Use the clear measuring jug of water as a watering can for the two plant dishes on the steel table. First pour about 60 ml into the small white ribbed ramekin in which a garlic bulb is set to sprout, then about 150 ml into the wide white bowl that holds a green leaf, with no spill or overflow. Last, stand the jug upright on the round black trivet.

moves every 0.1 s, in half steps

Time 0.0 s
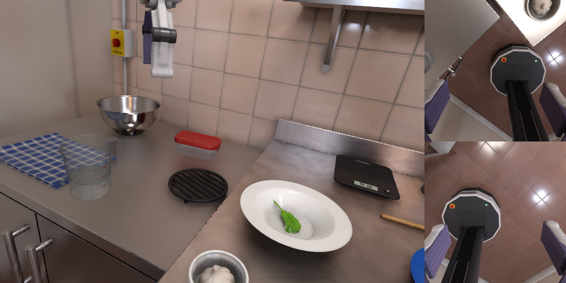C523 R523532225500600500532500405096e458437203 L483513343500600500532500405096e412432319

R497498499 L497498499500500500460
L494502509499502498460
L489510524497506495460
L482518547496510490461
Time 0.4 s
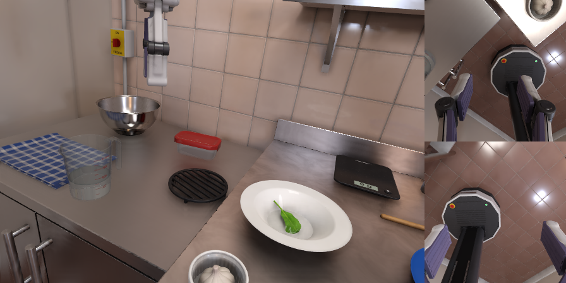C523 R523532225500600500532500405096e458437203 L482515346502600498529498404048e410432322

L475528573496516486500
L468536589494520483500
L466538592494520483500
L464538593494520483500
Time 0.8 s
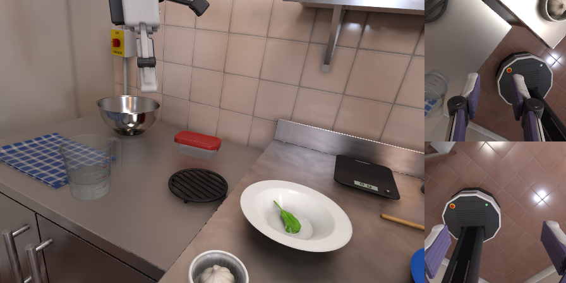C523 R523532226500600500532500405096e458437203 L475523365514599491514489402034e401435343

L463540592494520480500
L462540590494520480500
L461540588495520482500
L458542588497520481500
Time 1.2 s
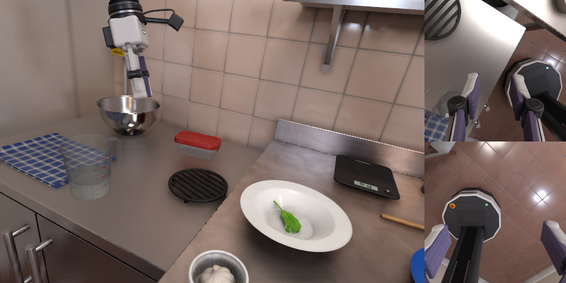C523 R523532226500600500532500405096e458437203 L467532385527595483497483402034e386446367

L456546587498520478500
L456546584499518479500
L455544583497518481500
L452546582499518479500
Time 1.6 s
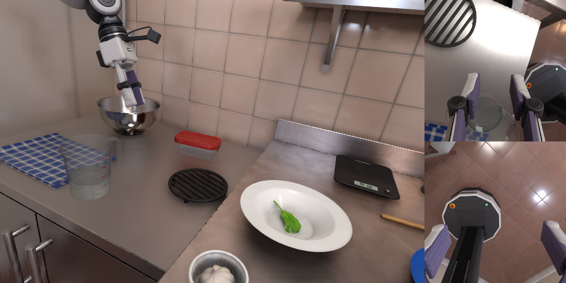C523 R523532226500600500532500405096e458437203 L458542404539588474480481404034e371464384

L451546580501518478500
L448546578501518478500
L443548574501516478500
L438550570501516476500
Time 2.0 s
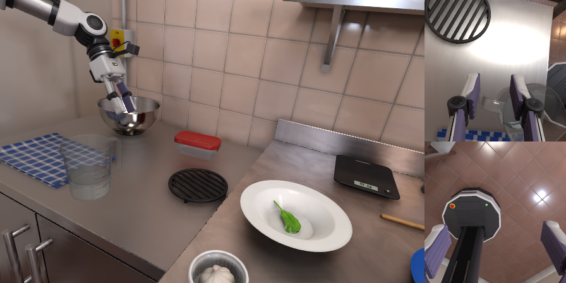C523 R523532226500600500532500405096e458437203 L446553421550580468465485408034e360483392

L434552560501516476500
L429560549501516476500
L429564538501516476500
L440562521502514477500
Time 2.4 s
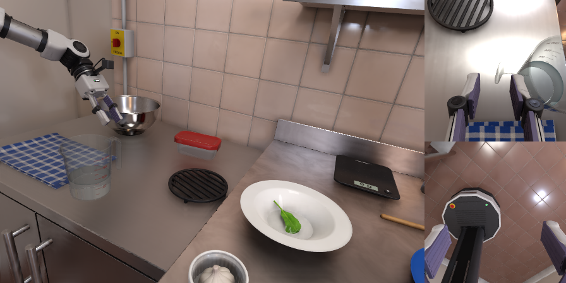C523 R523532226500600500532500405096e458437203 L432567431560570461452493413034e352499395

L452558507503512479500
L473542495504508483500
L494524490502504492500
L502510489
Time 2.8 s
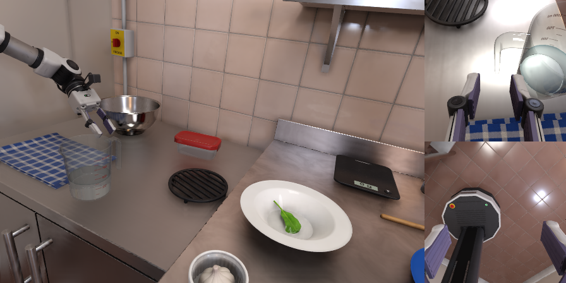C523 R523532226500600500532500405096e459437203 L428576431565564459447500415034e352504396

L502500492
hold
hold
hold
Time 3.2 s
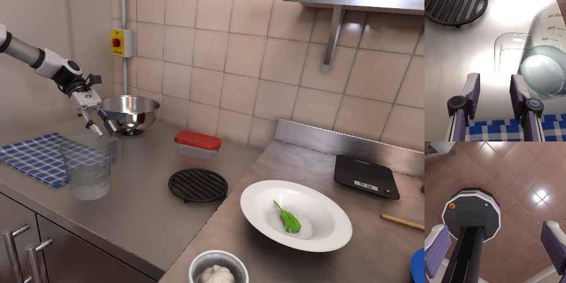C523 R523532226500600500532500405096e458437203 L429576431565564459447500415034e353504396

hold
L506504487
L516512480
L527524471
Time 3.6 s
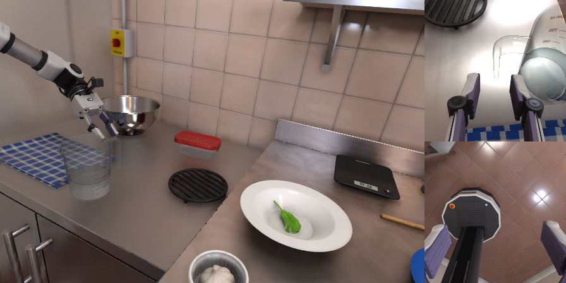C523 R523532226500600500532500405096e459437203 L432578429565564459447500415034e355503396

L535532466
L538536467
L536534470
L529528475
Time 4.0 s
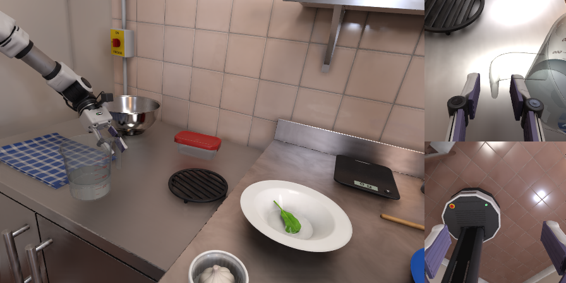C523 R523532226500600500532500405096e458437203 L440587423565564459447499415034e367501397

L523522481502500499500
L516514485
L508508490
L503500493
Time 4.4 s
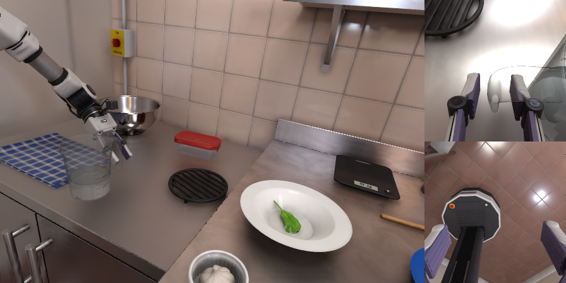C523 R523532226500600500532500405096e458437203 L443590421565564459447500415034e374501396

hold
hold
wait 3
L497494495
L496492493
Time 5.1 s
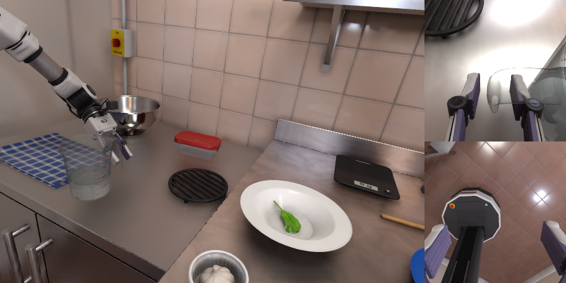C523 R523532226500600500532500405096e458437203 L444590421565564459447500415034e373501396

hold
hold
hold
L498498497500500500466
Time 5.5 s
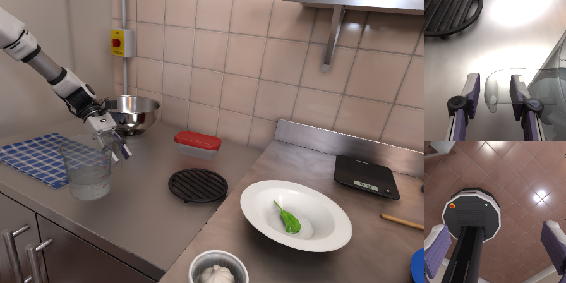C523 R523532226500600500532500405096e458437203 L443590420565564459447500415034e373501396

hold
hold
hold
L498494497
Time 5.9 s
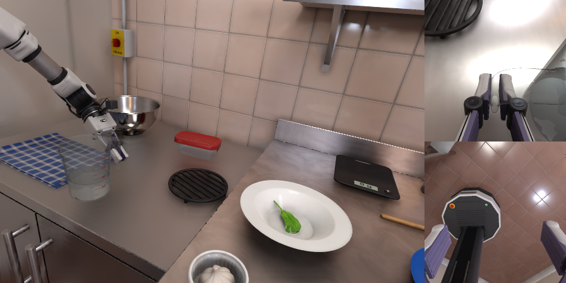C523 R523532226500600500532500405096e458437203 L443590420565564458447499415008e373501396

L499490498
L501482497
L506470494502498499500
L513458487500496500500
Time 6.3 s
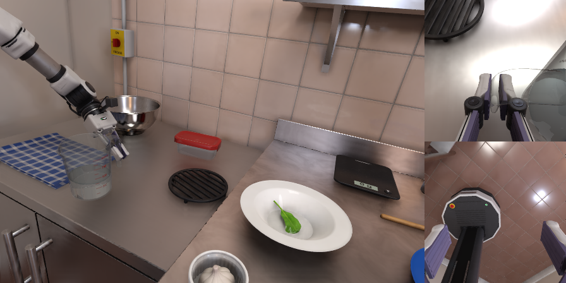C523 R523532226500600500532500405096e458437203 L444587420566564460447501415008e370499396

L527452478500492500500
L538448471500488500500
L549446462500484500500
L557446452502482499500
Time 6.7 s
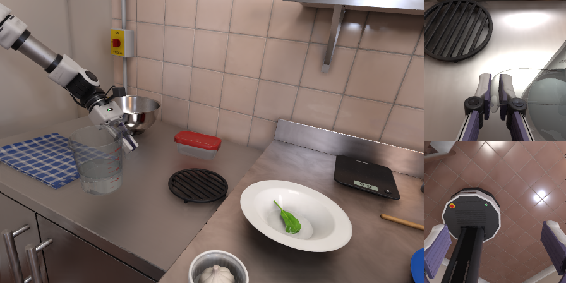C523 R523532226500600500532500405096e458437203 L453577415569565468455505411008e364494396

L559444444503480498500
L560440438505476497500
L558436435508474497500
L554434435511474498500
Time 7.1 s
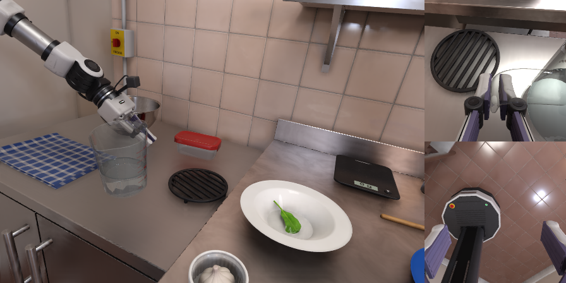C523 R523532226500600500532500405096e458437203 L468566403576564487473513405008e364486393

L541442446511480498500
L532452454512484500500
L532456456511484498500
L541452448515482498500
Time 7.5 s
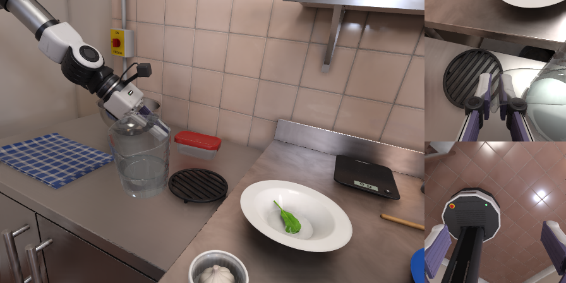C523 R523532226500600500532500405096e458437203 L478556394578563506488524404008e375471387

L554450435519482497500
L561458428525482498500
L565468426529482501500
L560480434530484502500
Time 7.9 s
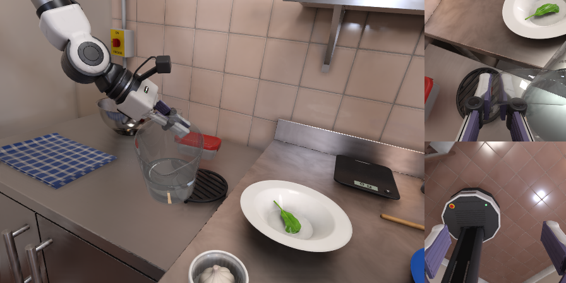C523 R523532226500600500532500405096e458437203 L490548382577558526501540408008e404451363

L556490439530488502500
L547496444530490502500
L541500448528490503500
L532500456523492502500
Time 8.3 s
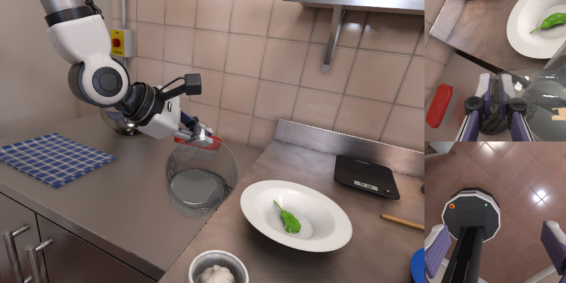C523 R523532226500600500532500405096e458436204 L503547369571549550509564423008e429449332

L524500463517494501500
L517500475511496502500
L509500485507498503500
L502498492
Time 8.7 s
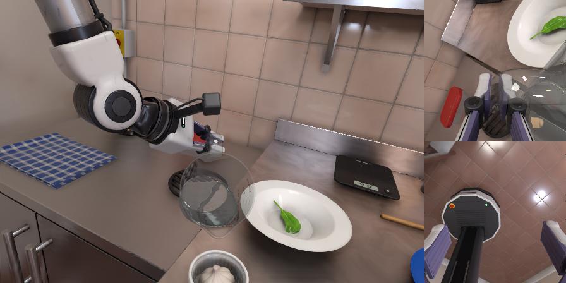C523 R523532225500600500532500405096e458436203 L508548363569545557511572431008e437453318

hold
hold
L497496499497500499500
hold
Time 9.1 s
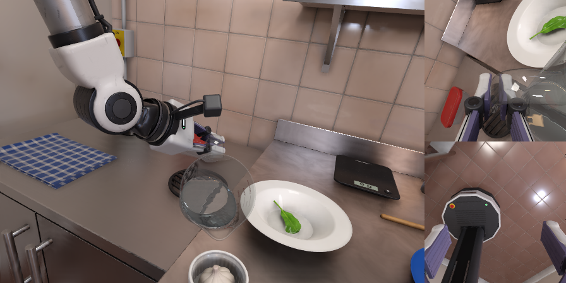C523 R523532226500600500532500405096e458436203 L508548363569545557511572431008e437453318

hold
L496496498
hold
hold
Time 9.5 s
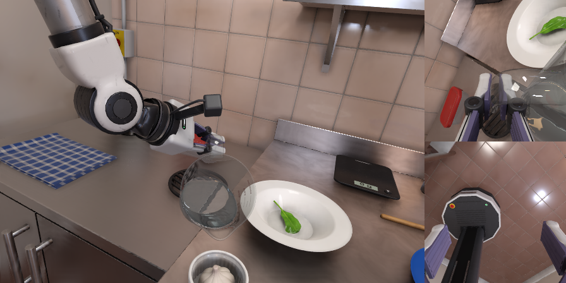C523 R523532225500600500532500405096e458436203 L508548363569545557511572431008e437453318

hold
hold
hold
hold
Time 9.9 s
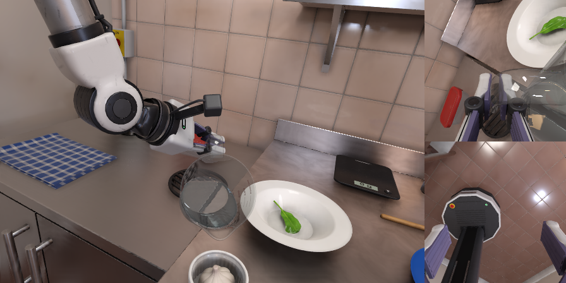C523 R523532226500600500532500405096e458436203 L508548363569545557511572431008e437453318

hold
hold
L497494495504500500500
L499492491510500501500
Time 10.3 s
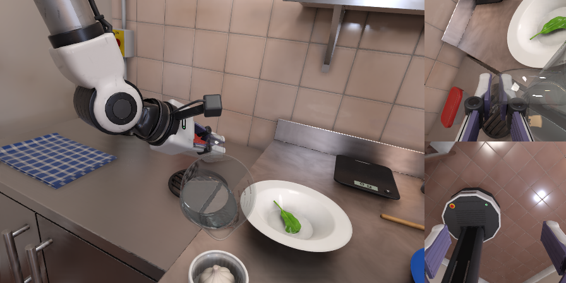C523 R523532226500600500532500405096e458436203 L508548363569544558511573432008e437453317

L500492488514500503500
L501492487515500502500
L499494487514500500500
L499494487513500501500
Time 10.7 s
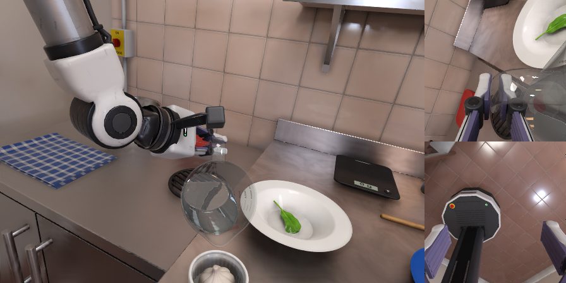C523 R523532225500600500532500405096e458436203 L509547360568538563509581442008e440455311

hold
L498494497503500501500
L496494498
L496494498
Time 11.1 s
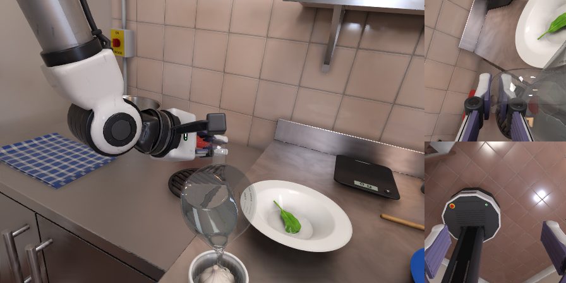C523 R523532225500600500532500405096e458436203 L509547359568536564508583445008e441456309

L496494498500500500500
hold
L498494497502500499500
hold
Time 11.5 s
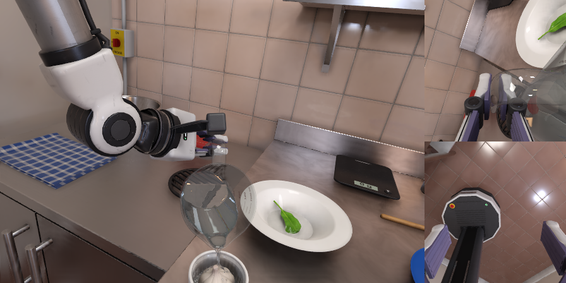C523 R523532225500600500532500405096e458436203 L509546359568535565508584446008e441456308

L496494498
L496494498500500500500
hold
L496494498
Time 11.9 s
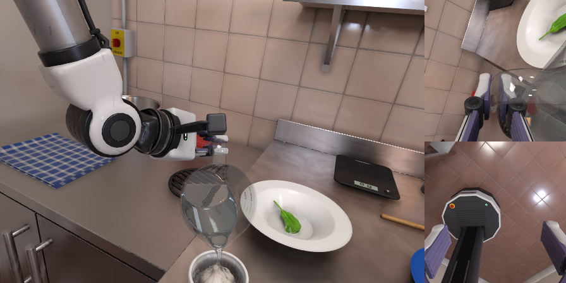C523 R523532225500600500532500405096e458436203 L509546359568535565508584447008e441456307

L498494497500500500500
hold
L496496498502500499500
L496494498
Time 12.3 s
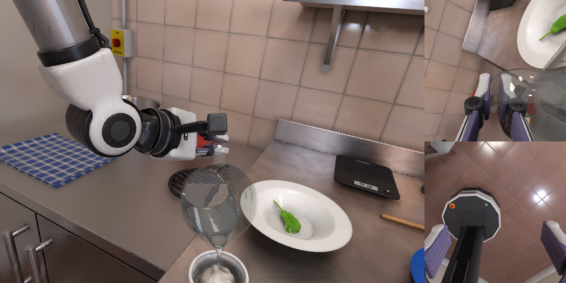C523 R523532225500600500532500405096e458436203 L509545359568534565508585448008e441456307

hold
hold
L496496498500500500500
hold
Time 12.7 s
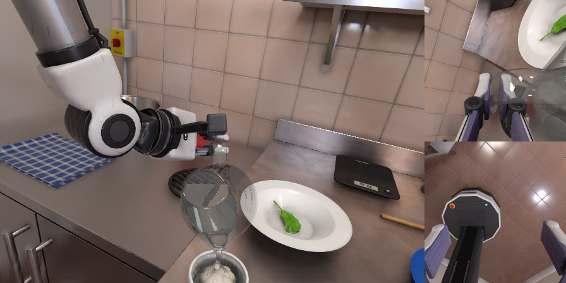C523 R523532225500600500532500405096e458436203 L509545358568534566508585448008e441456306

L496494498
L497494499500500500500
hold
hold
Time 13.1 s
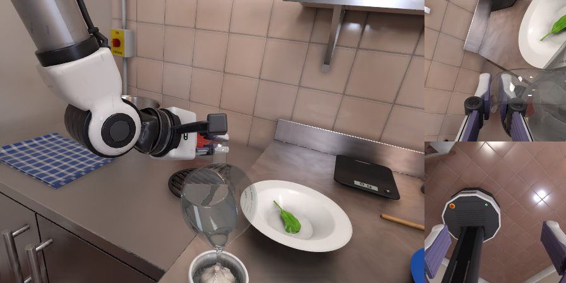C523 R523532225500600500532500405096e458436203 L509545358568533566508585449008e441456306

L497502502497500499500
L495508508492500498500
L496508512485500498500
L493504516482500497500
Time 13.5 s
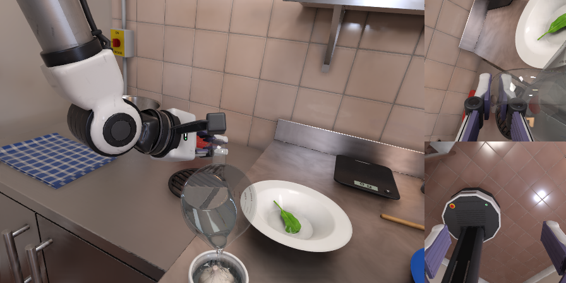C523 R523532225500600500532500405096e458436203 L509547360568537564509582444008e440456310

L493500516479500497500
L492500514482500497500
L495500510485500498500
L495500508487500499500
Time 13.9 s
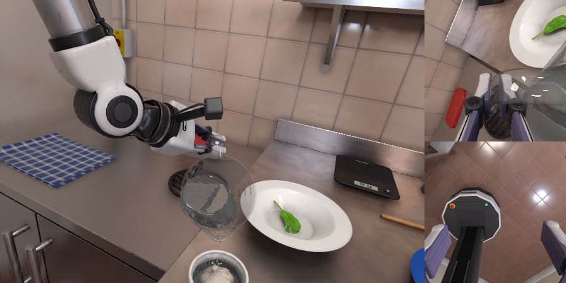C523 R523532226500600500532500405096e458436203 L508548363569544558510573433008e438453317

hold
hold
hold
hold
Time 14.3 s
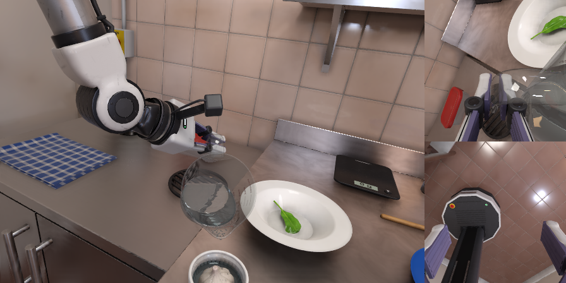C523 R523532226500600500532500405096e458436203 L508548364569545557511572431008e437453319

hold
hold
hold
hold
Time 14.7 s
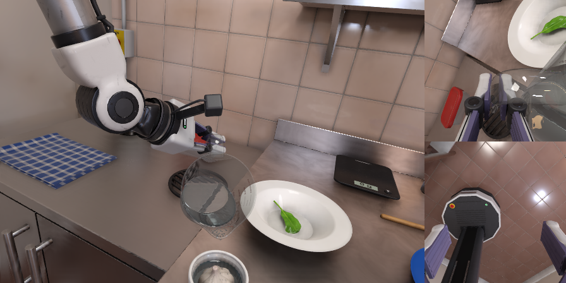C523 R523532226500600500532500405096e458436203 L508548364569545557510572431008e437453319

hold
hold
hold
hold
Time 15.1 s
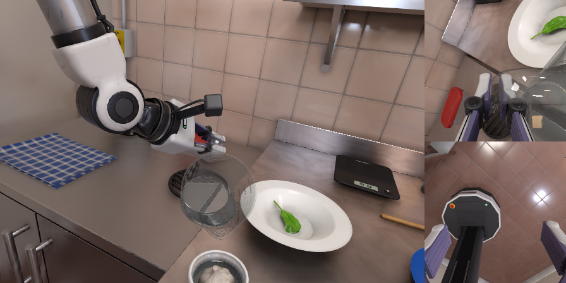C523 R523532225500600500532500405096e458436203 L508548364569545557510572431008e437453319

L497488507499496498500
L498478520500492500500
L501464539500486500500
L509452558502482499500
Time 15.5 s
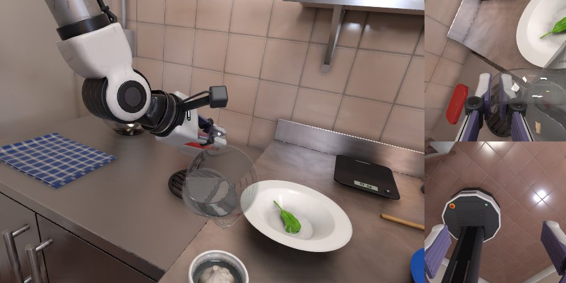C523 R523532225500600500532500405096e458436203 L509544368565544562514573433008e435451321

L523448570500478500500
L542450578499476498500
L560460576499478498500
L572474568499480498500
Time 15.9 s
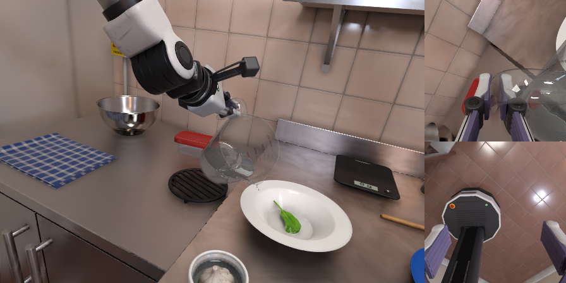C523 R523532226500600500532500405096e458436203 L517535385554545571524573436008e435454328

L580490556498482497500
L580502544500484496500
L560508524502490499500
L533506503506496501500
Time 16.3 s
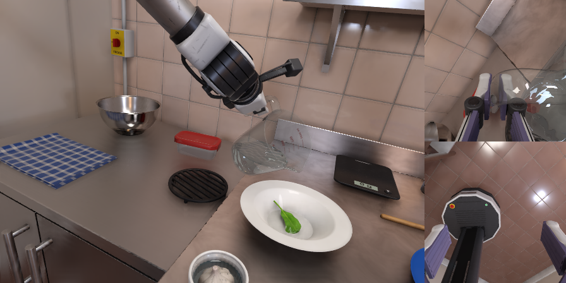C523 R523532226500600500532500405096e458436203 L534536396545544578532573440008e445469331

L512498493508498502500
L502492489508500502500
L501492487509500504500
L503494486511500507500
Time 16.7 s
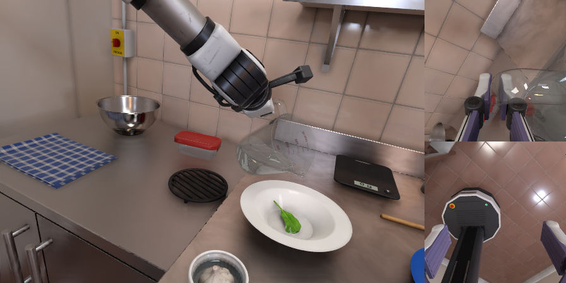C523 R523532225500600500532500405096e458436203 L536536394543540581530578446008e447473329

L503496486511500507500
L503498486510500505500
L501496487510500505500
L500496488509500504500
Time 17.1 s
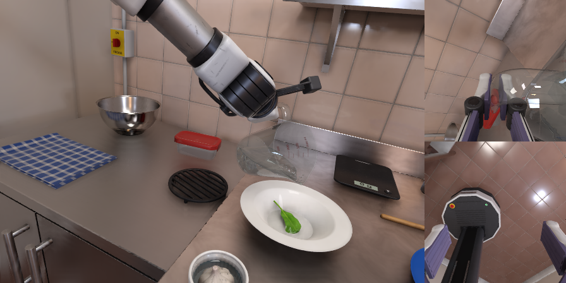C523 R523532226500600500532500405096e458436203 L538536392541534585526585453008e450476326

L498496489506500501500
L497498492503500501500
L497496495501500502500
L498496497503500501500
